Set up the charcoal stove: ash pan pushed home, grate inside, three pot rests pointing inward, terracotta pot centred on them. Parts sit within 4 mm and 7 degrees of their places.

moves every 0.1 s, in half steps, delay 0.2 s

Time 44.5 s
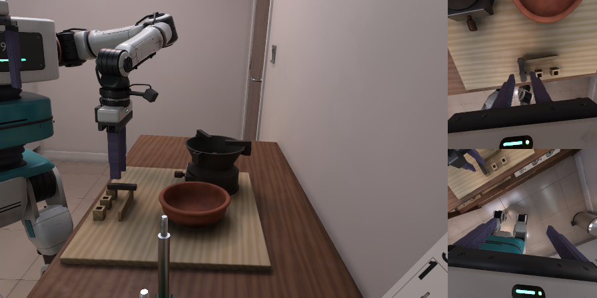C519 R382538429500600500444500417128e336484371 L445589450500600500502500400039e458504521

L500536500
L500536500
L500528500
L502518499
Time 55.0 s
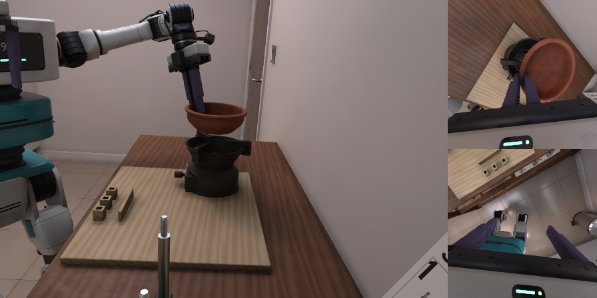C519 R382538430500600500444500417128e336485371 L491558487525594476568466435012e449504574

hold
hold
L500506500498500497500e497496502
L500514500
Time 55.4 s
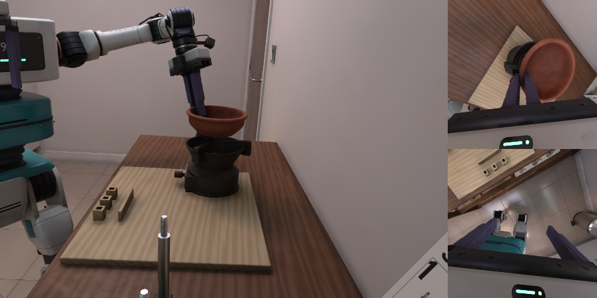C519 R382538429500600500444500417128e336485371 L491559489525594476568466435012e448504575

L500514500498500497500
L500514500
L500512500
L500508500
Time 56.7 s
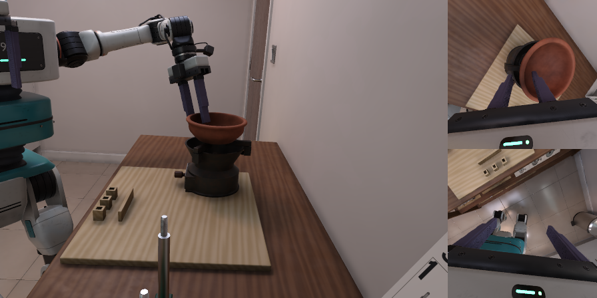C519 R382538429500600500444500417128e336485371 L491564489526593476567464435048e448505576

L495486503
L493472507
L489456512
L484442515
L470432517
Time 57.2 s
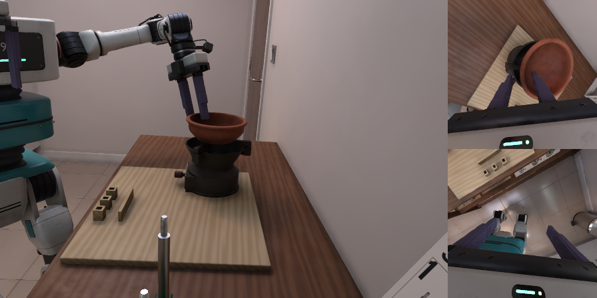C519 R382538429500600500444500417128e336485371 L490560490526593476567464435048e447504577

L457426518
L441436516
L434452512
L446468509e488486510
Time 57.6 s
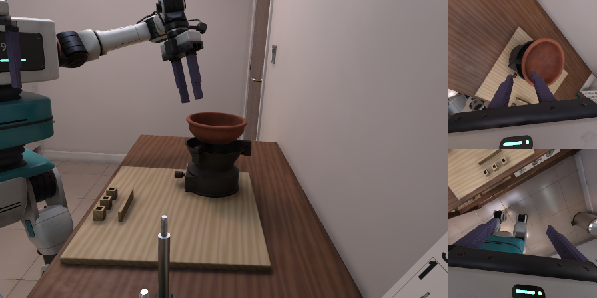C519 R382538429500600500444500417128e336485371 L482545494527593475567464436048e444502580

L466482506
L484492501
hold
L500500500
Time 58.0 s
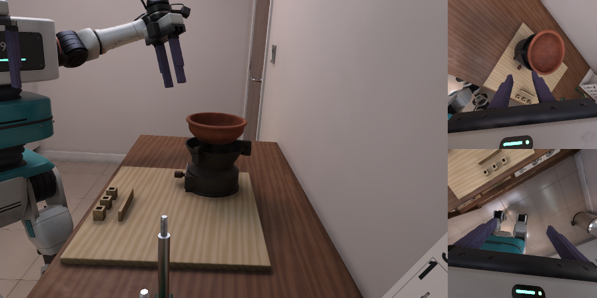C519 R382538429500600500444500417128e336484371 L472539495527593475567464436048e442500582

hold
hold
hold
hold
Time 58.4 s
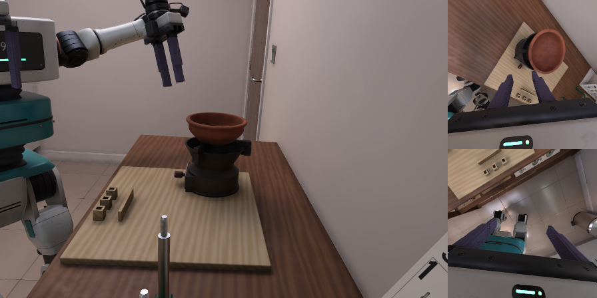C519 R382538429500600500444500417128e336484371 L472538495526593476567464435048e442500582

hold
hold
hold
hold
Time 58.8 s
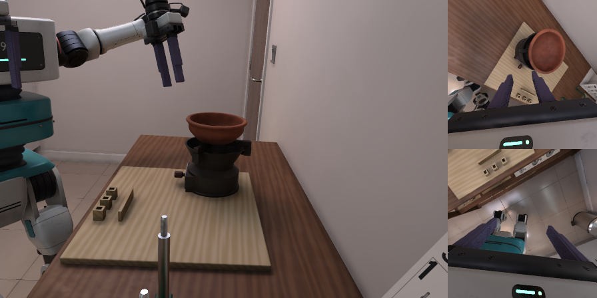C519 R382538429500600500444500417128e336484371 L472539495526593476567464435048e442500582

hold
hold
hold
hold
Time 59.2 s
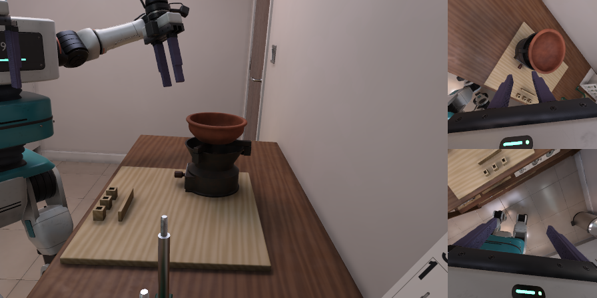C519 R382538429500600500444500417128e336484371 L472539495526593476567464435048e442500582

done
